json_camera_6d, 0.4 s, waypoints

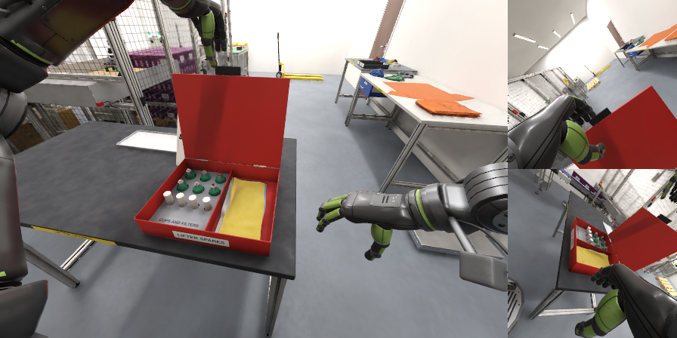R 183 141 368, -7 75 66, -79 -44 43, 82, tips 15 -1 124, 21 95 126, 4 95 125, -12 96 122, -28 96 106. L -88 -282 446, 9 47 88, -19 87 -45, 50, tips 15 -15 124, 21 -79 125, 4 -79 126, -12 -80 122, -27 -82 109. Base. Head 12 38. Camera 493, 0 -79 -62
{"right": {"position": [0.183, 0.141, 0.368], "rotation": [-0.613, 0.486, -0.623, -0.787, -0.444, 0.428], "gripper": 0.082, "thumb": [0.015, -0.001, 0.124], "index": [0.021, 0.095, 0.126], "middle": [0.004, 0.095, 0.125], "ring": [-0.012, 0.096, 0.122], "little": [-0.028, 0.096, 0.106]}, "left": {"position": [-0.088, -0.282, 0.446], "rotation": [0.978, 0.125, -0.164, -0.188, 0.872, -0.453], "gripper": 0.050, "thumb": [0.015, -0.015, 0.124], "index": [0.021, -0.079, 0.125], "middle": [0.004, -0.079, 0.126], "ring": [-0.012, -0.080, 0.122], "little": [-0.027, -0.082, 0.109]}, "base": [0.000, 0.000, 0.000], "head": [0.211, 0.664]}

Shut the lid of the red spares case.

{"right": {"position": [0.183, 0.141, 0.369], "rotation": [-0.613, 0.486, -0.623, -0.787, -0.444, 0.428], "gripper": 0.082, "thumb": [0.015, -0.001, 0.124], "index": [0.021, 0.095, 0.126], "middle": [0.004, 0.095, 0.125], "ring": [-0.012, 0.096, 0.122], "little": [-0.028, 0.097, 0.107]}, "left": {"position": [-0.072, -0.314, 0.525], "rotation": [0.982, 0.115, -0.149, -0.177, 0.831, -0.528], "gripper": 0.049, "thumb": [0.015, -0.015, 0.124], "index": [0.021, -0.079, 0.126], "middle": [0.004, -0.080, 0.126], "ring": [-0.012, -0.080, 0.122], "little": [-0.027, -0.082, 0.109]}, "base": [0.000, 0.000, 0.000], "head": [0.209, 0.666]}
